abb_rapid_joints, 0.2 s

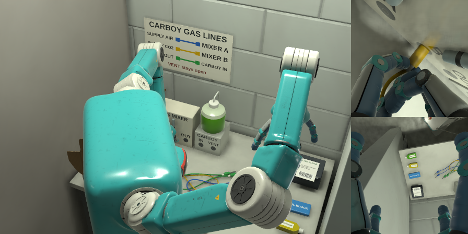R joints 127 63 -75 86 131 -116 -28, 361 -213 708, 0 0 -100, 0 100 0, 126, tips 0 -73 123, 72 0 123, 0 72 123, -72 0 123. L joints 42 80 -122 108 -3 -49 -17, 200 575 42, 28 40 -87, 49 72 49, 0, tips 0 -23 80, 8 0 120, 0 5 96, -8 0 120. Torso joints 629. Base. Camera -12 -948 1426, 12 77 -63, 99 -16 -2
T_ROB_R: MoveAbsJ [127.0,62.6,-75.0,86.3,130.7,-115.6,-28.4], vmax, fine, tool0;
T_ROB_R: g_MoveTo 126.1;
T_ROB_R: Set_thumb [0.0,-72.6,123.2];
T_ROB_R: Set_index [72.4,0.0,123.3];
T_ROB_R: Set_middle [0.0,72.4,123.3];
T_ROB_R: Set_ring [-72.4,0.0,123.3];
T_ROB_L: MoveAbsJ [41.8,80.3,-122.3,107.7,-2.8,-48.6,-16.7], vmax, fine, tool0;
T_ROB_L: g_MoveTo 0.0;
T_ROB_L: Set_thumb [0.0,-23.3,80.1];
T_ROB_L: Set_index [8.3,0.0,120.2];
T_ROB_L: Set_middle [0.0,5.3,96.4];
T_ROB_L: Set_ring [-8.4,0.0,120.3];
Set_torso [629.2];
Set_base [0.0,0.0,0.0];

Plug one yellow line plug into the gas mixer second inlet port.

T_ROB_R: MoveAbsJ [127.0,62.4,-75.0,86.1,130.6,-115.6,-28.4], vmax, fine, tool0;
T_ROB_L: MoveAbsJ [41.6,80.2,-122.0,107.6,-3.0,-49.8,-16.5], vmax, fine, tool0;
T_ROB_L: Set_thumb [0.0,-23.3,85.0];
T_ROB_L: Set_index [-6.6,0.0,110.5];
T_ROB_L: Set_middle [0.0,12.8,84.9];
T_ROB_L: Set_ring [7.0,0.0,110.7];
